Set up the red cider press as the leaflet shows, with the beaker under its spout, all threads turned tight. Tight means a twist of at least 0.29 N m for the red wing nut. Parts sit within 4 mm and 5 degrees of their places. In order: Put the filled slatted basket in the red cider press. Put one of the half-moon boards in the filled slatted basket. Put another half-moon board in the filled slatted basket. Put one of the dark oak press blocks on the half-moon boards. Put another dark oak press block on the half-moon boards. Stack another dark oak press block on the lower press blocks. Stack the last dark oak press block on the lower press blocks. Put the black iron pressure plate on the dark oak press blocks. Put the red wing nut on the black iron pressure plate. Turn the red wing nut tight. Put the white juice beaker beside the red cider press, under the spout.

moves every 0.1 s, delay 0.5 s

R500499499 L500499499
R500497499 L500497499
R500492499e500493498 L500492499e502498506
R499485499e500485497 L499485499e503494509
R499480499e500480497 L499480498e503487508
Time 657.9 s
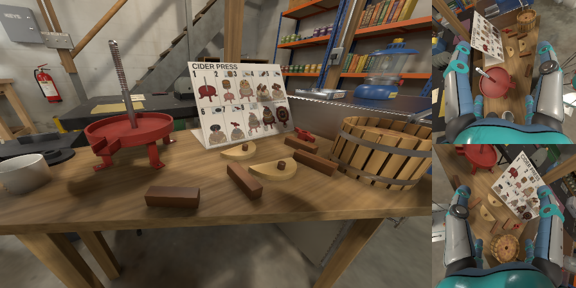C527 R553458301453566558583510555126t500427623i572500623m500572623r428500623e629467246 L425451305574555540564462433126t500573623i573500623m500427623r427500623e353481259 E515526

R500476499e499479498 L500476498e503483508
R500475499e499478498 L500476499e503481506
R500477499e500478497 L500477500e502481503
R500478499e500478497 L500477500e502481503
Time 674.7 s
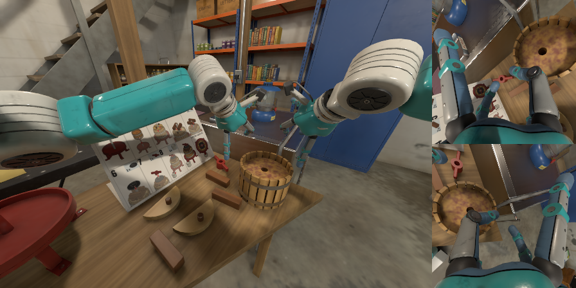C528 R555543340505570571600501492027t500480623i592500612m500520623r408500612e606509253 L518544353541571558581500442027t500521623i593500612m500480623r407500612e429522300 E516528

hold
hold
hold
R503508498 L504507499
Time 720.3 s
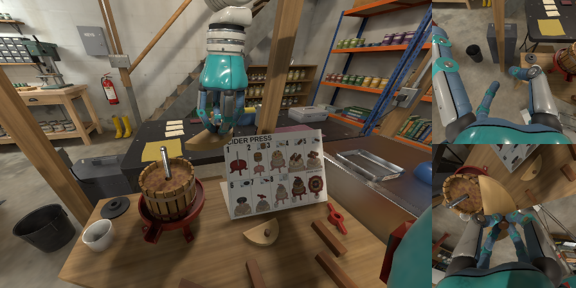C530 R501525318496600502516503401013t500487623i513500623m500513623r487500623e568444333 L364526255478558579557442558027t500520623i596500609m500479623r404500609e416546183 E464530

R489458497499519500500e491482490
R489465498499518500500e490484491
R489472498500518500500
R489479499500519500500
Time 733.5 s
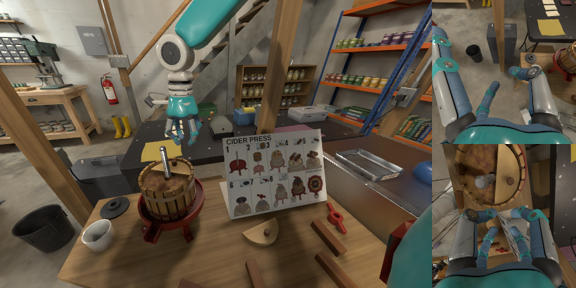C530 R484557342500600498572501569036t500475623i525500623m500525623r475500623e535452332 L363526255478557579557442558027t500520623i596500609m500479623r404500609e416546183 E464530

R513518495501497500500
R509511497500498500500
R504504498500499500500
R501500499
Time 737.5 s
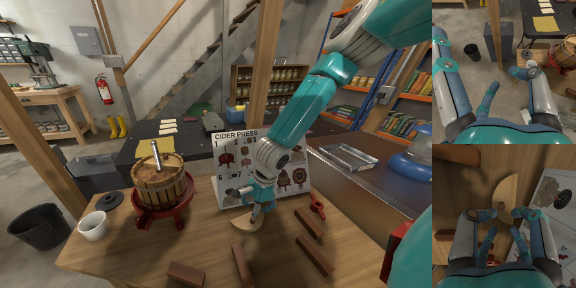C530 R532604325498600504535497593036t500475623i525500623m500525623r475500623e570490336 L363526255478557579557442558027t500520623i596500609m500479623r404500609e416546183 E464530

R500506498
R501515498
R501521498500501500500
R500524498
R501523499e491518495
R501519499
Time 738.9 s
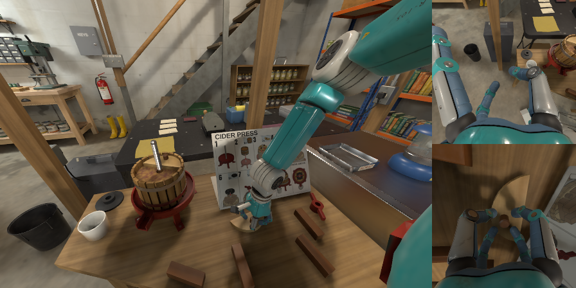C530 R533620324498600504536497593036t500475623i525500623m500525623r475500623e566503332 L363526255478557579557442558027t500520623i596500609m500479623r404500609e416546183 E464530

Rt500505500i495500500m500495500
Rt500505500i495500500m500494500r506500500
Rt500505500i495500500m500494500r506500500
Rt500505500i495500500m500494500r506500500
Rt500505500i495500500m500494500r506500500
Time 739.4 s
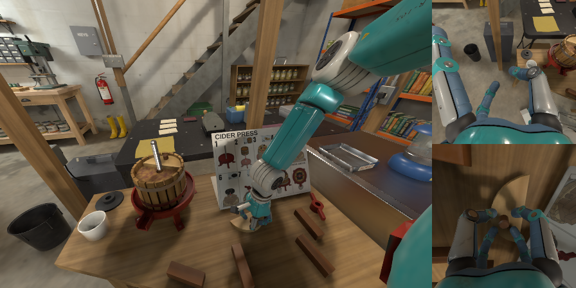C530 R533621324498600504536497593030t500478623i523500623m500522623r478500624e566503332 L363526255478557579557442558027t500520623i596500609m500479623r404500609e416546183 E464530

Rt500505500i495500500m500494500r506500500
Rt500500499i494500500m500498500r506500500
Rt500503498i496500498m500495497r505500497
Rt500507496i491500495m500489494r510500494
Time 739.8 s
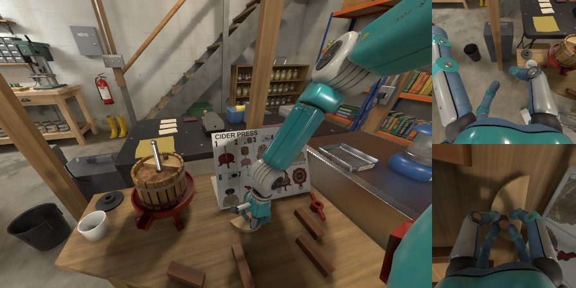C530 R533621324498600504536497593018t500484623i517500623m500516624r484500624e566503332 L363526255478557579557442558027t500520623i596500609m500479623r404500609e416546183 E464530

Rt500510495i486500491m500485491r514500491
Ri486500492
hold
Rm500486493
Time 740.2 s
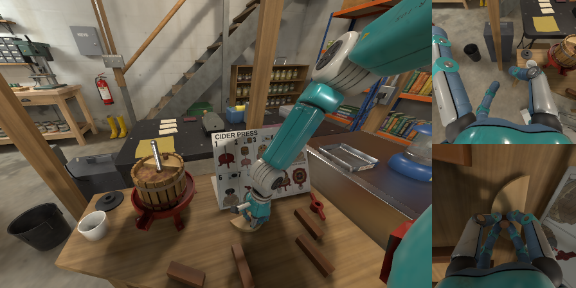C530 R533620324498600504536497593015t500485623i515500624m500514624r487500625e566503332 L363526255478557579557442558027t500520623i596500609m500479623r404500609e416546183 E464530

hold
hold
R501489499
R501480499
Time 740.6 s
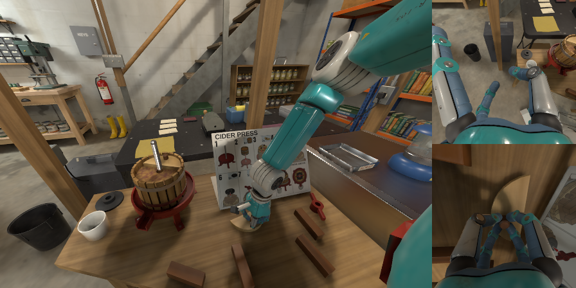C530 R533621324498600504536497593013t500487623i514500623m500513623r488500623e566503332 L363526255478557579557442558027t500520623i596500609m500479623r404500609e416546183 E464530

R500476500
R500475499
R500479499
R500486500e500489503
R501493500
hold
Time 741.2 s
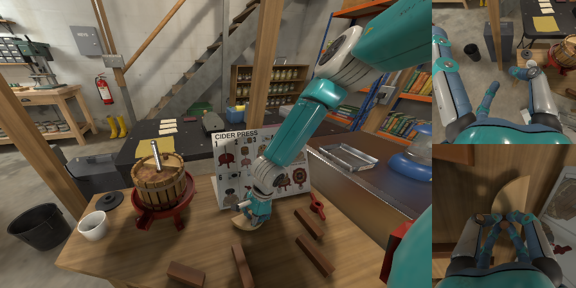C530 R533615324498600504536497593013t500487623i514500623m500513623r488500623e568498334 L363526255478557579557442558027t500520623i596500609m500479623r404500609e416546183 E464530

hold
hold
hold
hold
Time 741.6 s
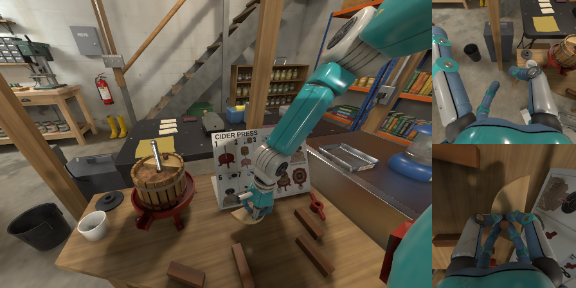C530 R533608324498600504536497593013t500487623i514500623m500513623r488500623e570493335 L363526255478557579557442558027t500520623i596500609m500479623r404500609e416546183 E464530

R500499500
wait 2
R494491500500501500500
R487483501500503500500
R479475502500504500500
R474469502500504500500
R470464503500505500500e485478505
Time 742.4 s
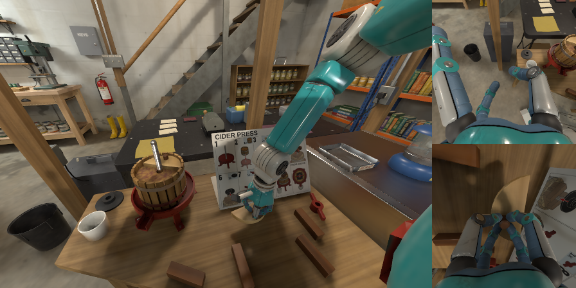C530 R533608324498600504536497593013t500487623i514500623m500513623r488500623e570493335 L363526255478557579557442558027t500520623i596500609m500479623r404500609e416546183 E464530

R468462503500506500500e482477504
R467461503500506500500e482477503
R468460504500506500500e484477502
R468460503500506500500e484478501
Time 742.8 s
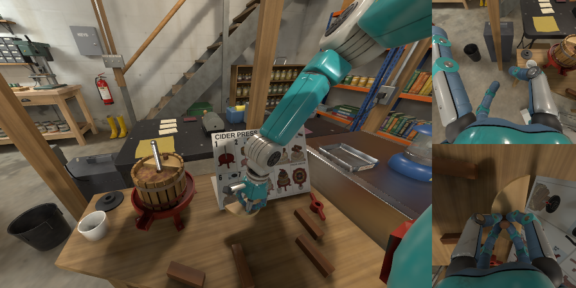C530 R523597325498600504542497591013t500487623i514500623m500513623r488500623e566487337 L363526255478557579557442558027t500520623i596500609m500479623r404500609e416546183 E464530

R467461503500506500500e482480500
R465462503500507500500e482482499
R463464504500507501500e480484498
R460469503500508501500e474488496 Le500502501
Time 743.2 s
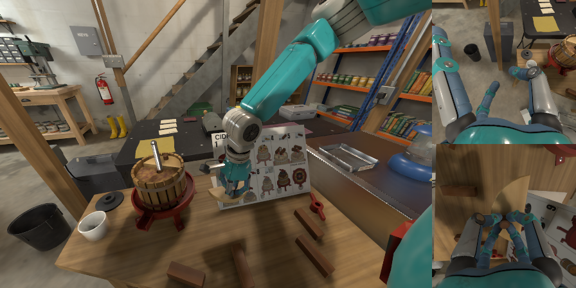C530 R508580327499600504550497586013t500487623i514500623m500513623r488500623e559477338 L363526255478558579557442558027t500520623i596500609m500479623r404500609e416546183 E464530

R457475501500509500500
R453482500500510500500
R450488500500510500500
R451495499500510500500
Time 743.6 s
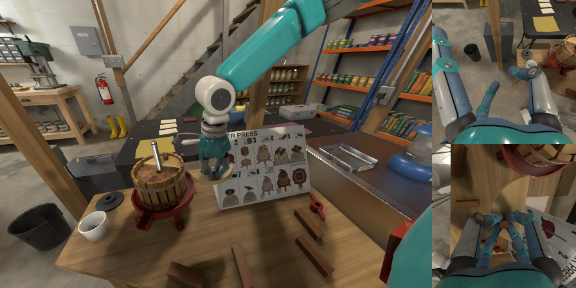C530 R494567329499600504558497582013t500487623i514500623m500513623r488500623e551469338 L363527255477557579557442558027t500520623i596500609m500479623r404500609e417547183 E464530

R452500499500511501500
R456504499500510501500
R463507499500508500500e465514480
R474510499501506500500
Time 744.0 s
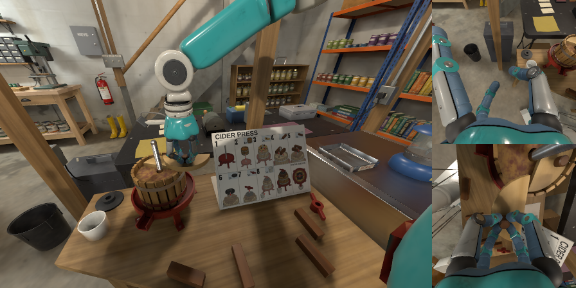C530 R471558330500600504570497571013t500487623i514500623m500513623r488500623e536468335 L363526254478558579557442559027t500520623i596500609m500479623r404500609e416546183 E464530

R485512499501504501500
R494511500
R499508500
R500503500
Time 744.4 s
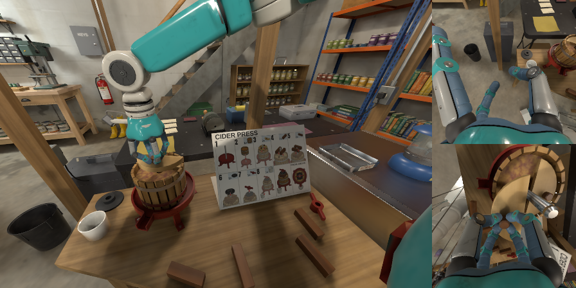C530 R454560330501600504579497561013t500487623i514500623m500513623r488500623e519475327 L363526254478558579557442559027t500520623i596500609m500479623r404500609e416546183 E464530

hold
hold
hold
hold
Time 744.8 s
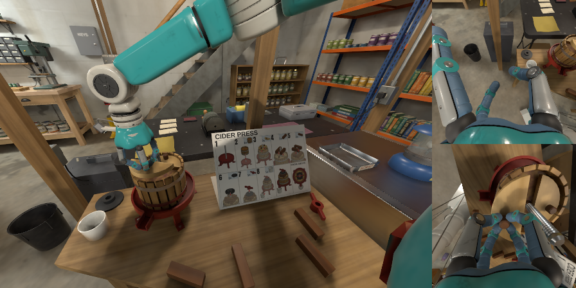C530 R450566330500600504581497558013t500487623i514500623m500513623r488500623e514479323 L363525254478558579557442558027t500520623i596500609m500479623r404500609e416546183 E464530

R501499499
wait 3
R502501506
R502504511500501500500
R502507510t500508497i486499493r514499493
R502509507i486499493r514499493
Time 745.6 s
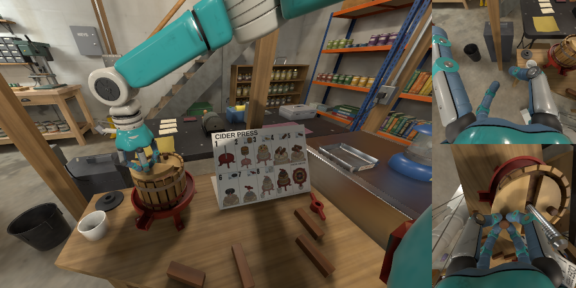C530 R450566330500600505581497558013t500487623i514500623m500513623r488500623e514480323 L363525255478558579557442558027t500520623i596500609m500479623r404500609e416546183 E464530

R501510503i486499493r514499493
R501511500t500508496i486499493r514499492
R501511499i486499493r514499492
R501509499i486499493r514499492
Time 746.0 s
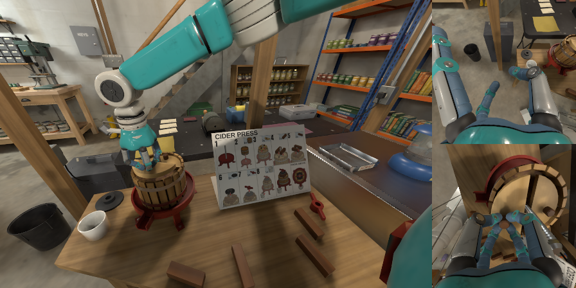C530 R450568334500600504582497558013t500487623i514500623m500513623r488500623e514482323 L363525254478558579557442558027t500520623i596500609m500479623r404500609e416546183 E464530

R501508499i486499493r514499493
R500506499i486499493r514499493
Ri486499493r514499493
Ri486499493r514499492
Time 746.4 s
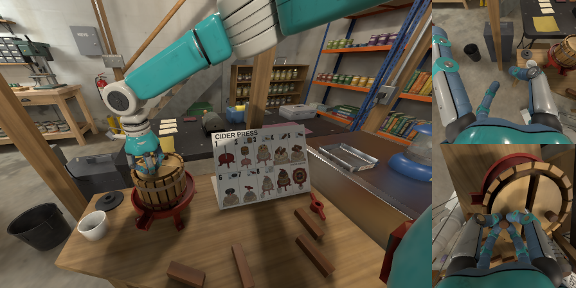C530 R450574334500600504582497558013t500487623i514500623m500513623r488500623e514486322 L363526255478558579557442558027t500520623i596500609m500479623r404500609e416546183 E464530

Ri486499493m501486493r514499492
Ri486499493m501486493r514499492
Rt500497499i502500500m500502500r498500500
hold
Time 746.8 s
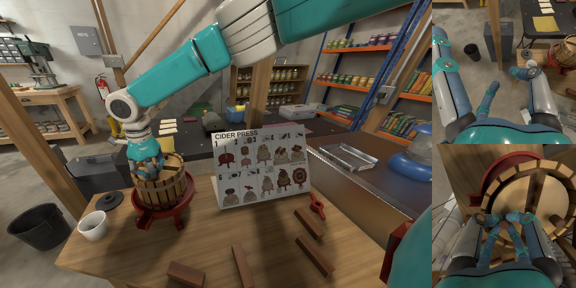C530 R450576334500600505582497558013t500487623i514500623m500513623r488500623e513488321 L363525255478557579557442558027t500520623i596500609m500479623r404500609e416546183 E464530

Rt500496500i502500500m500502500r498500500
R501500499t500496500i502500500m500503500r497500500
Rt500495500i502500500
Ri503500500
Rt500497501m500503500r497500500
Rt500499501i503500500
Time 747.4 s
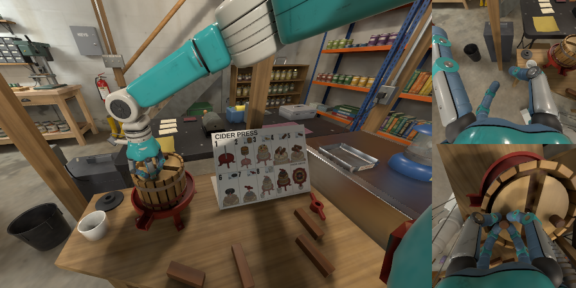C530 R450576334500600505582497558017t500484622i516500623m500515623r486500623e513489321 L363526255478558579557442558027t500520623i596500609m500479623r404500609e416546183 E464530

Rm500503500
Rm500503500r497500500
Rr497500501
Rt500501499
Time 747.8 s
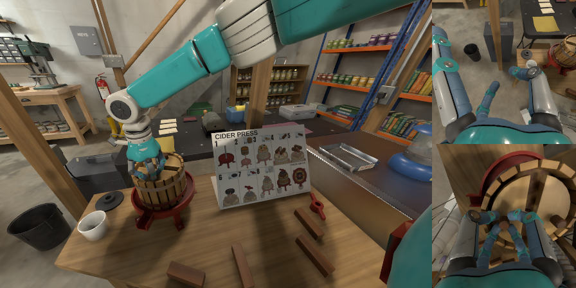C530 R450577334500600504582497558026t500479623i519500623m500518623r484500623e513489321 L363526255478558579557442558027t500520623i596500609m500479623r404500609e416546183 E464530

Rr498500501
R501498500t500500499r496500501
R501491499t500499500r495500501
R500482499t500499501r494500501
R500472499r499500500
R500465499e502473507
R500462499r502500499e502471506
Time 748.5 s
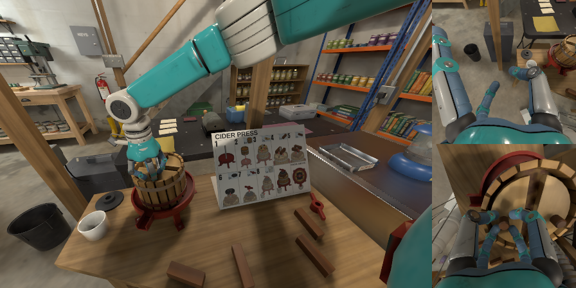C530 R451577334500600504582497558028t500480622i521500623m500521623r481500623e513488321 L363525255478557579557442558027t500520623i596500609m500479623r404500609e416546183 E464530

R500463499i501500500e505477506
R501469499
R501474499
R501481499
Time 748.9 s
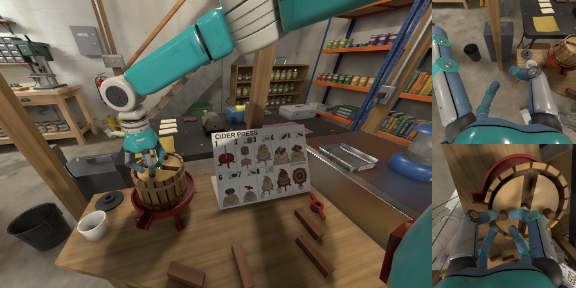C530 R451566334500600505582497558029t500479623i521500623m500521623r477500624e515480324 L363526255478557579557442558027t500520623i596500609m500479623r404500609e416546183 E464530

R500487499
R500493499
hold
hold
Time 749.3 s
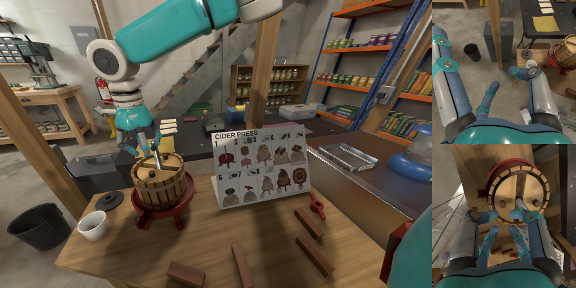C530 R451552334500600505582497558029t500479623i522500623m500521623r478500623e517471326 L363526255478558579557442558027t500520623i596500609m500479623r404500609e416546183 E464530

hold
Rm500501500
hold
Rt500496500i504500500m500504500r496500500
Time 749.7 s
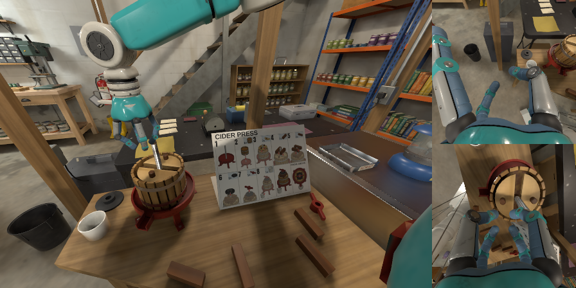C530 R450549334500600505582497558029t500479623i522500623m500522623r478500623e518470326 L363526255478558579557442558027t500520623i596500609m500479623r404500609e416546183 E464530

Rt500487500i512500500m500512500r487500500
Rt500480500i520500500m500520500r480500500
Rt500476500i524500500m500523500r476500500
Rt500478500i528500500m500528500r472500500
Rt500472500i529500500m500529500r475500500
Rt500477500i526500499m500527499r478500500
Rt500483500
Rt500494500r490500499
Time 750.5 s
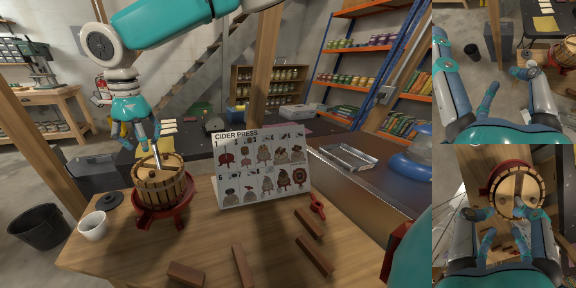C530 R450549334500600505582497558065t500460623i538500624m500538624r461500624e518470326 L363526255478558579557442558027t500520623i596500609m500479623r404500609e416546183 E464530

Rt500497499r494500499
Rt500498499i501500500
Rt500498499e502508502 Le500499500
Re506518503
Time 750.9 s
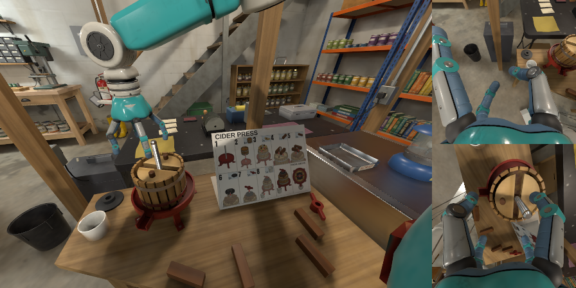C530 R450549334500600505582497558126t500430624i570500624m500571624r433500624e518470326 L363526255478558579557442558027t500520623i596500609m500479623r404500609e416546183 E464530

Rt500501500e507525503 Le501500499
R501499500e506527502
Re505529500
R501498499e504525499
